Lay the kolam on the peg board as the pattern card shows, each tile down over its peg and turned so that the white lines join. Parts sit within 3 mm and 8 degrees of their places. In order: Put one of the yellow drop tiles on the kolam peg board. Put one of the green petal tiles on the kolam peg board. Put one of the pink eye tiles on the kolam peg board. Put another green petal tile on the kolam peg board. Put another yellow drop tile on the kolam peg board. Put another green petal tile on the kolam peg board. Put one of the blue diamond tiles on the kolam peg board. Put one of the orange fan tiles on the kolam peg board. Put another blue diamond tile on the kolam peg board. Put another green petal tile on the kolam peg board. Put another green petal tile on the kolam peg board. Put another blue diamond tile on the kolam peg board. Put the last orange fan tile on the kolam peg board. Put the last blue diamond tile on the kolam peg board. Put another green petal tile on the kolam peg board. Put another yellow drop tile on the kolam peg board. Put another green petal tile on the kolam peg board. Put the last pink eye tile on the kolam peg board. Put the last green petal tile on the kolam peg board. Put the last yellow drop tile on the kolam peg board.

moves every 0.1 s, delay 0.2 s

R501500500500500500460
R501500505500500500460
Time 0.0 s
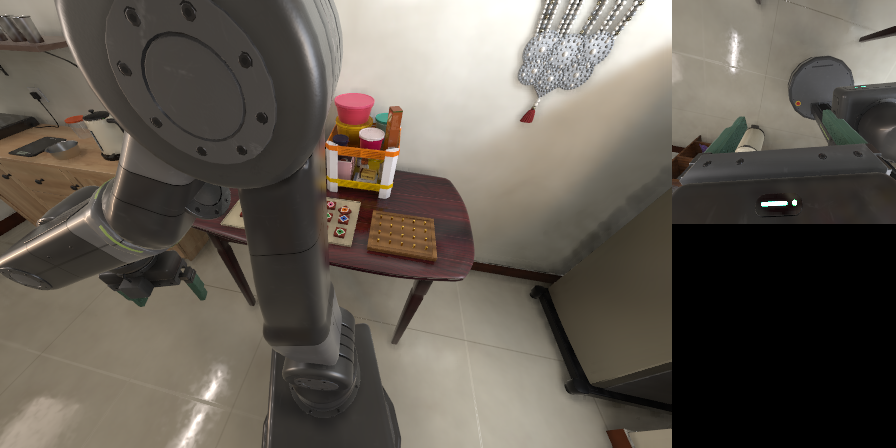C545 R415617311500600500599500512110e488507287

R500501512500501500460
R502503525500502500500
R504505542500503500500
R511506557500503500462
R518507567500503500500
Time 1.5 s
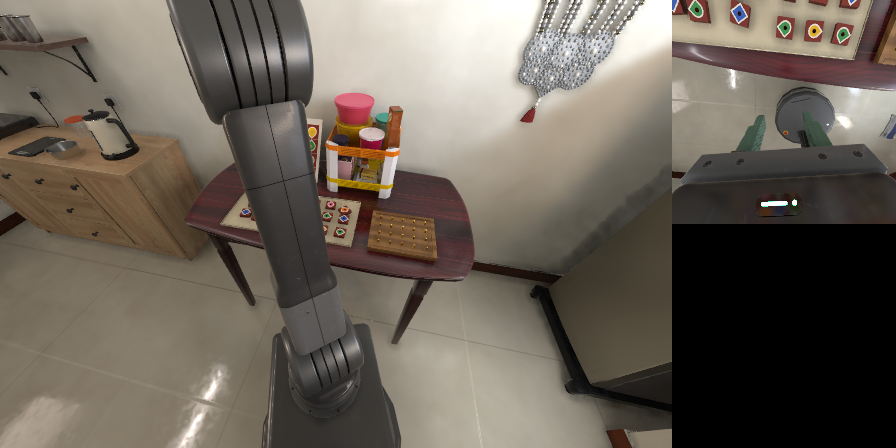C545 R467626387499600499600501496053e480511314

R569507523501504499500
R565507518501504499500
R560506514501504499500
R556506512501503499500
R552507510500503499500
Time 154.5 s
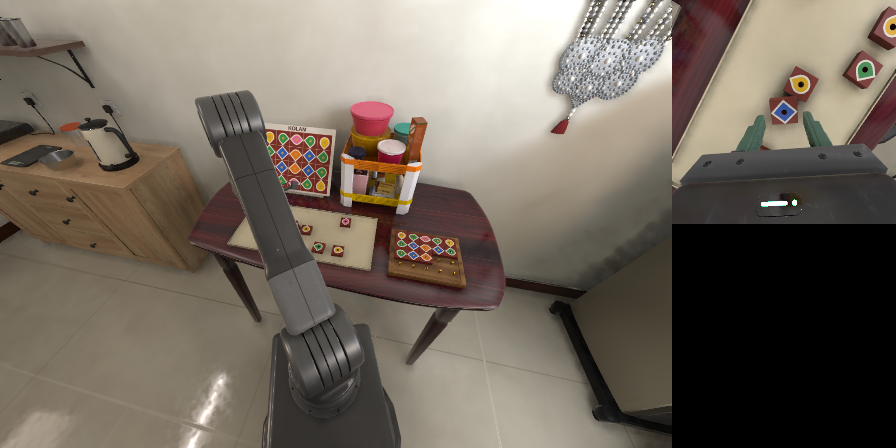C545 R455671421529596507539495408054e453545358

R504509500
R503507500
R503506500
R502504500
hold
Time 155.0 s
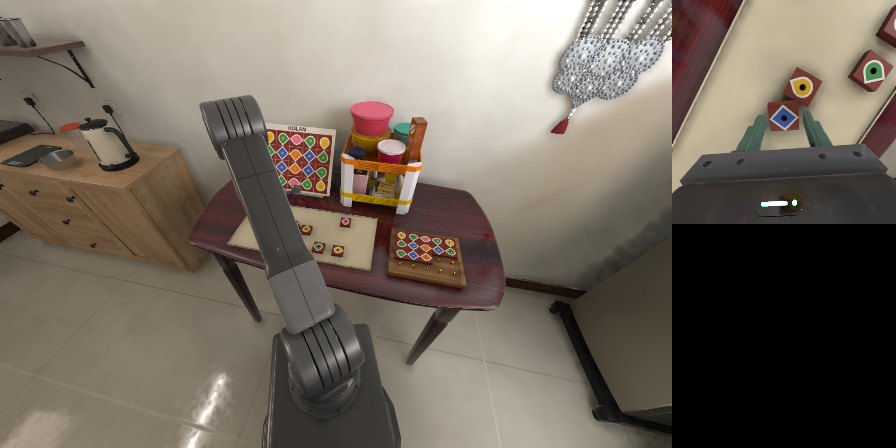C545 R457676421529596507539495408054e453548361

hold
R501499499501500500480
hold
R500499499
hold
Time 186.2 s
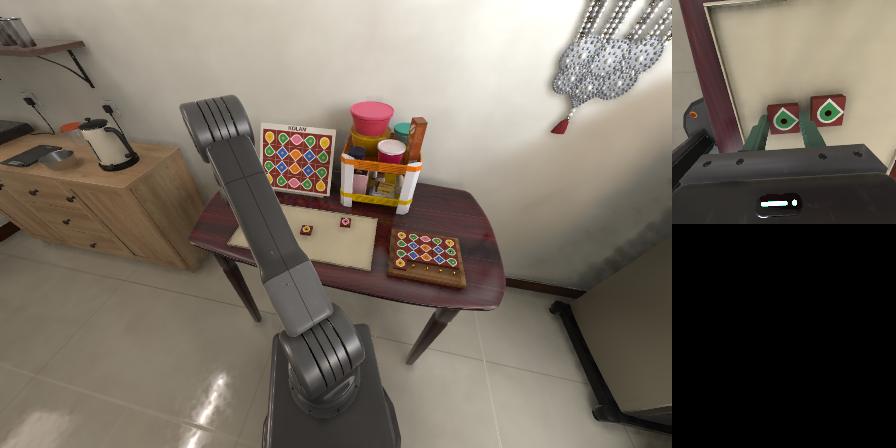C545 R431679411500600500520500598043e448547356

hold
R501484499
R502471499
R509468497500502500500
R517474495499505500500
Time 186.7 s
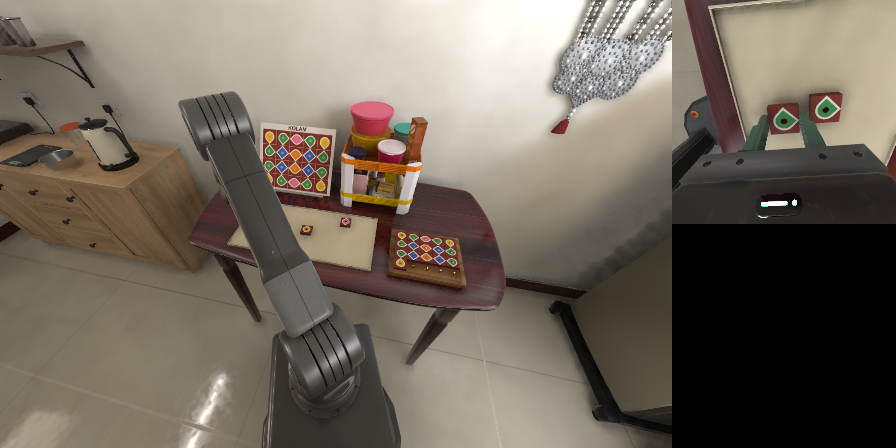C545 R432674411500600500520500598043e449545355

R532481491500511500500
R547488486500516500500
R556494483500518500500
R560498482500519500500
R561499482500520500500
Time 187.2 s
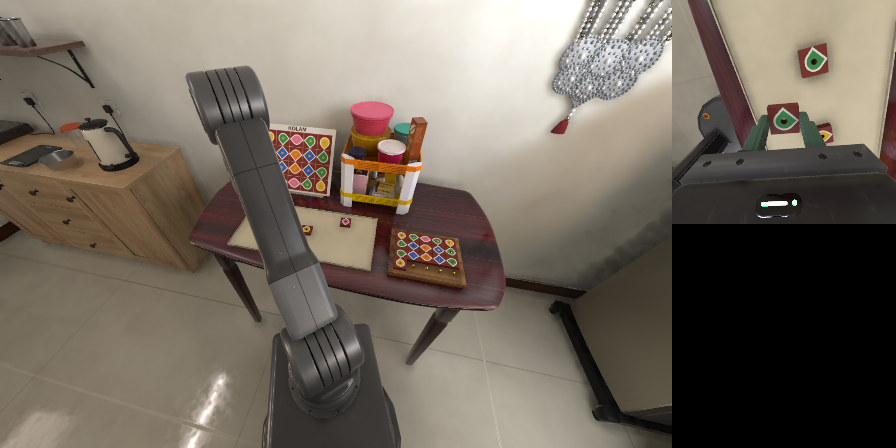C545 R448664406500600500538500592043e459534349

R561499482500520499500
R561499483500520499500
R561500482500520500500
R561500482499520500500
R561499482499520499500
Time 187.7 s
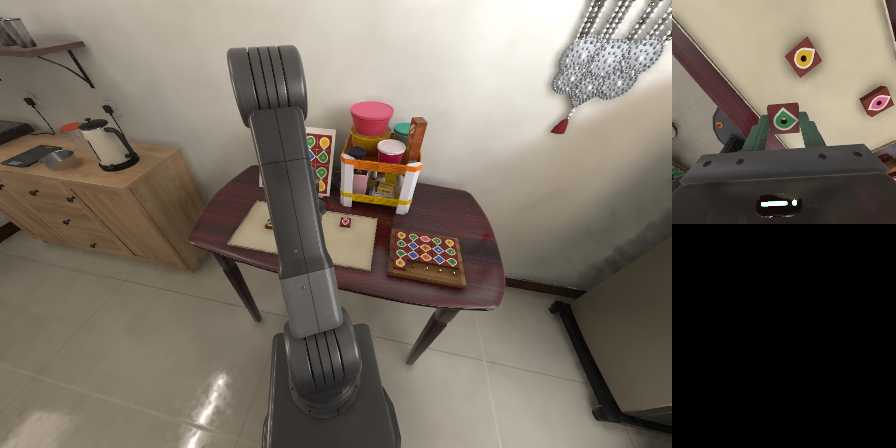C545 R481663397499600500570500571043e476527347

R560499482500520499500
R560499482500520499500
R561500482500520499500
R561500482500520499500
R561501482500520499500
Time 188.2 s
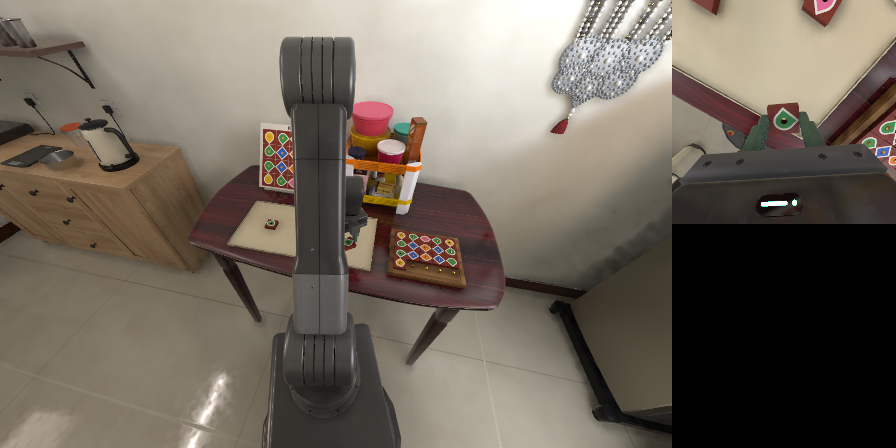C545 R514663387499600500592501540043e494524346

R561503483500520499500
R561506483500520499500
R560508483499520499500
R557509483499519499500
R551509485500517499500
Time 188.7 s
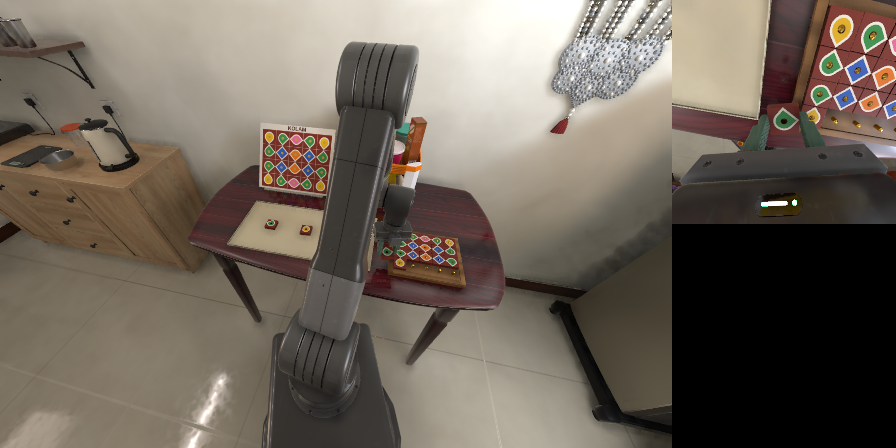C545 R547666378499600500600501502043e514526344

R537507490500512499500
R522505494500507499500
R509502498500503499500
R502500499
hold
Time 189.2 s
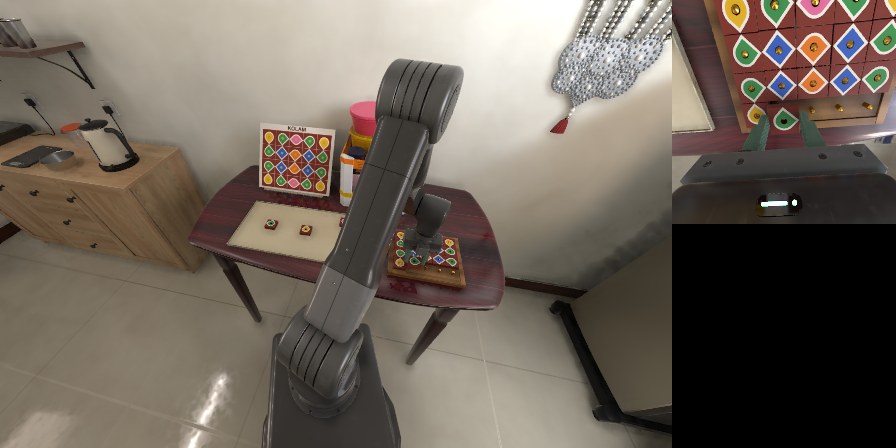C545 R567670372500600500598500479043e530531344

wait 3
R498500499
hold
hold
R499499500
hold
hold
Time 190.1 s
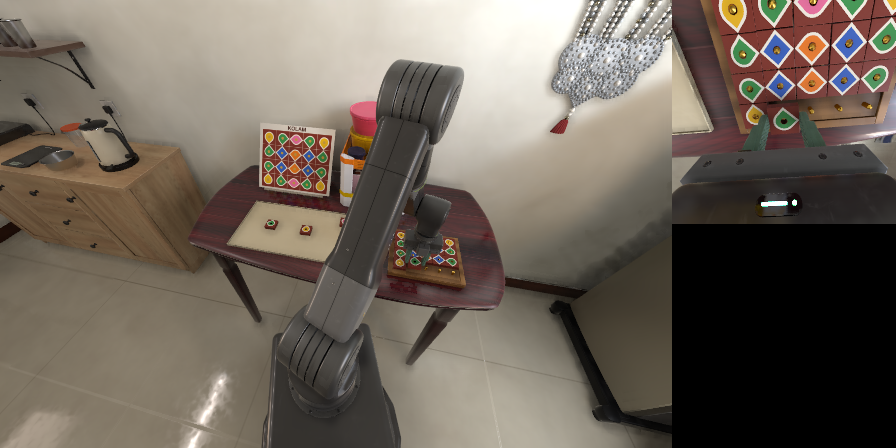C545 R567670372500600500598500479043e530531344

R499501499
R499503499
R499504499
R499504499
R499504499
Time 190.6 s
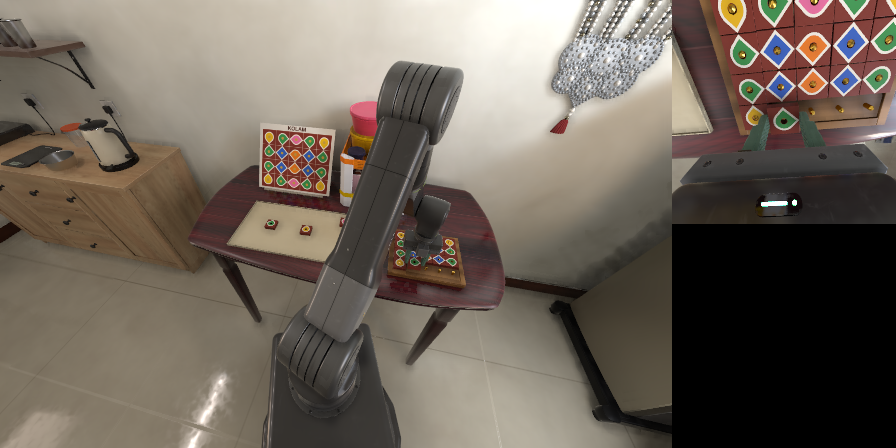C545 R567671372500600500598500479043e530532345

R499505500
R499505500
R499504500
hold
hold
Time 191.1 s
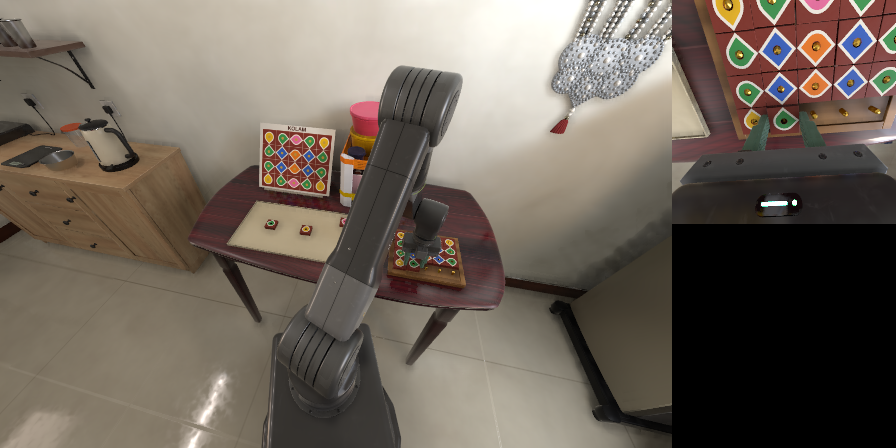C545 R567674372500600500598500479043e531533346

hold
R499499499500500500514
R499499499500500500511
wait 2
R500499499
hold
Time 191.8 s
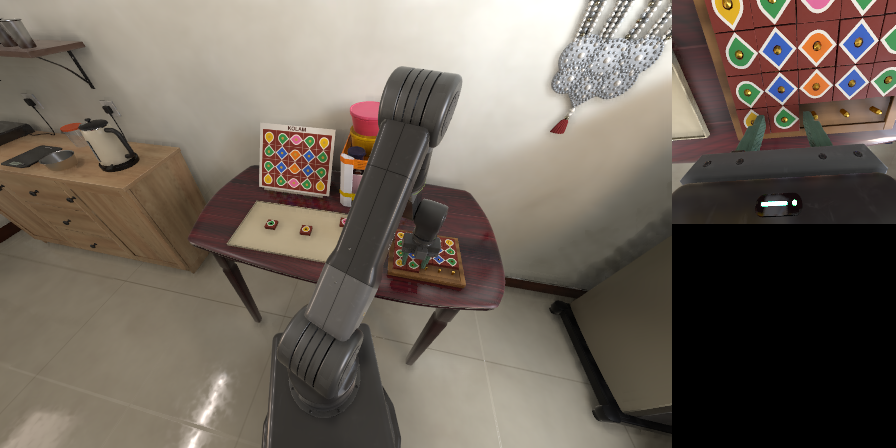C545 R567674372500600500598500479054e532534347

hold
hold
R498491500500501500500
R495483503500503500500
R486481512501510500500
R475484523500518500500
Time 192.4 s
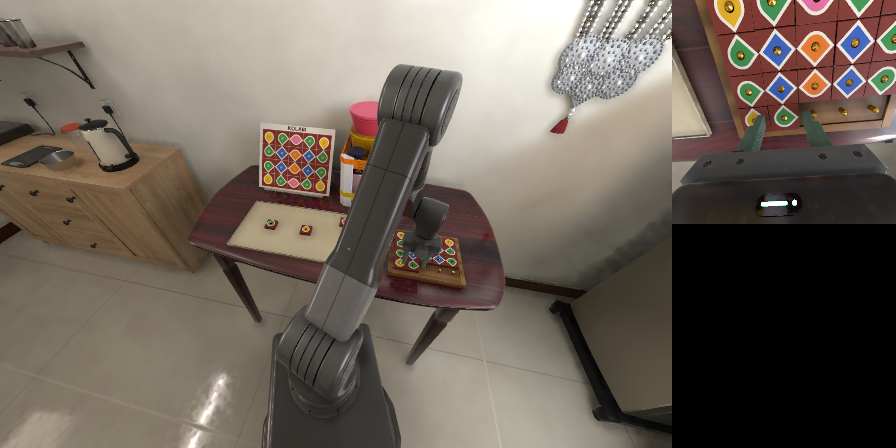C545 R567672373500600500597500477054e531533346

R465489534500525500500
R458493541500531500500
R455497544500534500500
R454499544500534500500
R454502544501534500500
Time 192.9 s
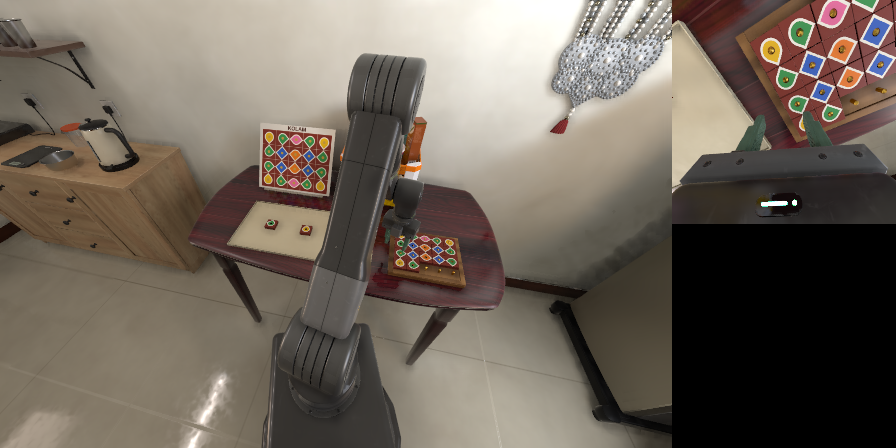C545 R550665389500600500579500438054e519530348

R454506544501535500500
R454510544501535501500
R454513544501534501500
R457514542501532501500
R461513538501529500500
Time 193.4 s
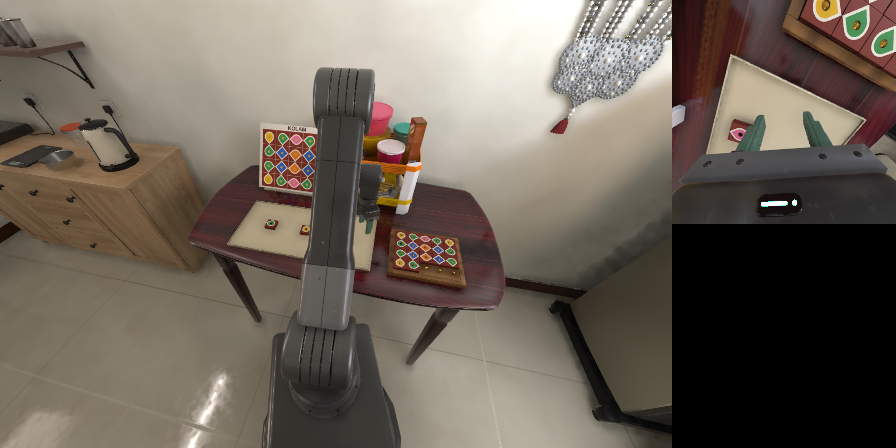C545 R525669414500600500525500403054e504536360

R472510527500522500500
R483507515500513501500
R493503506501506501500
hold
hold
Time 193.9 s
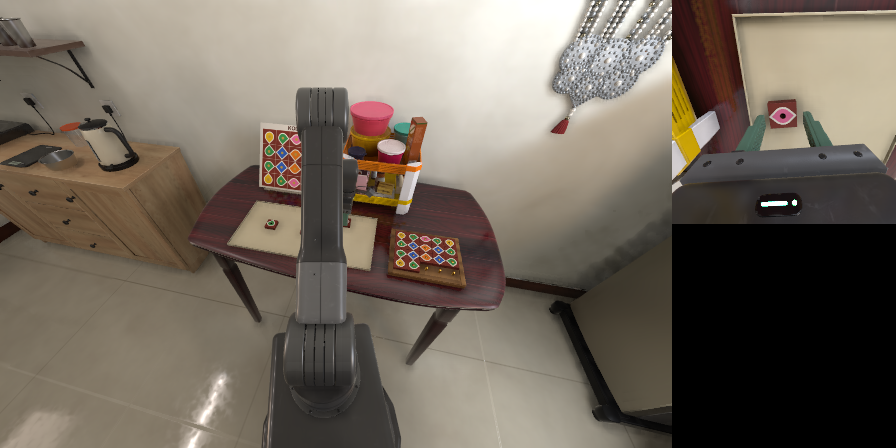C545 R510675429500600499484499401054e494546370

R500500499
hold
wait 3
R501504499
R501508499
R500508499
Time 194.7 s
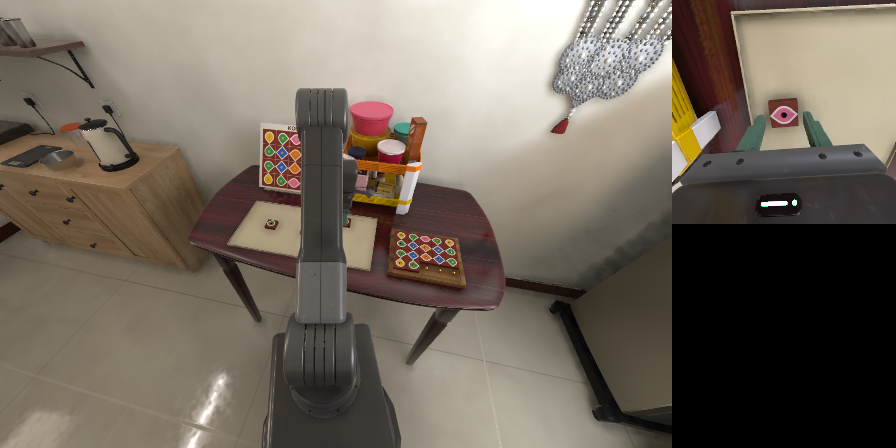C545 R510675429500600500484500401054e493546370

R500506499
R500503499
hold
R499499499500500500480
hold
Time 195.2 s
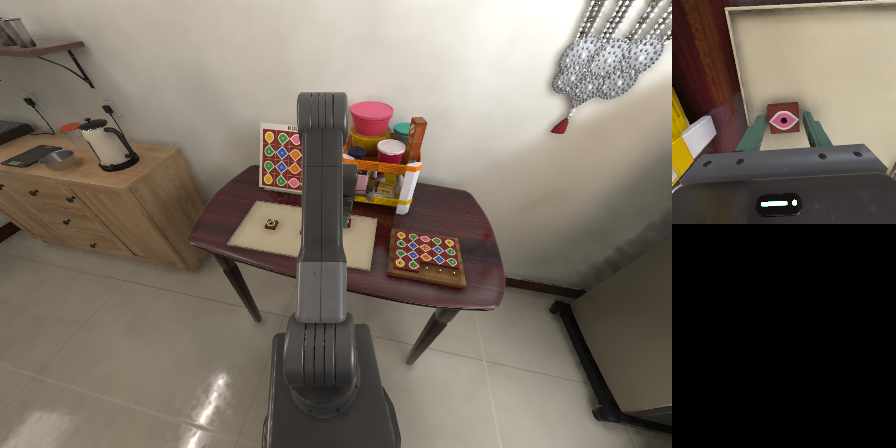C545 R510679429500600500484500401054e494549372

hold
hold
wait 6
R500498499
hold
hold
